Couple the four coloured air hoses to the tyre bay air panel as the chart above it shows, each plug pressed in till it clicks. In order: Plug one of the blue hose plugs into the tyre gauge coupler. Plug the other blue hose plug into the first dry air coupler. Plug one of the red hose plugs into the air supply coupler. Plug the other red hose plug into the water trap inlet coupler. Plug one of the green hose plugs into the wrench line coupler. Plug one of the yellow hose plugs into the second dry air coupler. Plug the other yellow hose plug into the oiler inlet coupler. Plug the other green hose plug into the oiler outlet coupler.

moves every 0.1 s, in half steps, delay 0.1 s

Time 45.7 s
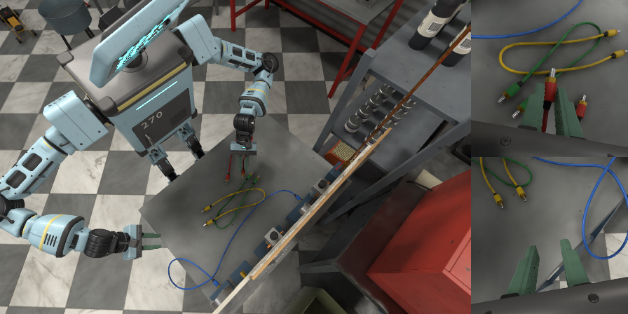C564 R421743282565575509513500401029e316678302 L505746357499570428400500502015e531706470

L594468522504474499500
L601482522504474499500
L602492524506474501500
L603498525506474501500
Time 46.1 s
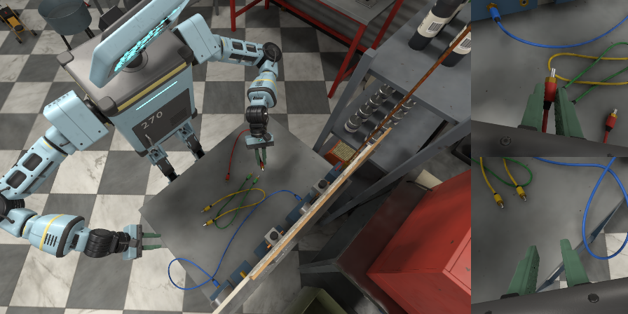C564 R421743282565575509513500401029e316678302 L524742361511572431401500484015e533700474

L603500525503474501500
L600504525503474501500
L601506527506474501500e504482507
L600510525506474501500e506486501
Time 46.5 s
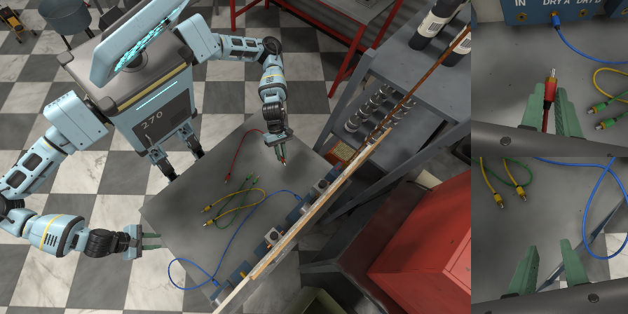C564 R421743282565575509513500401029e316678302 L550742367524575438407500463015e534695479

L599516523506474501500e504494495
L599524519503474501500
L597528513503474501500
L592540502504474502500
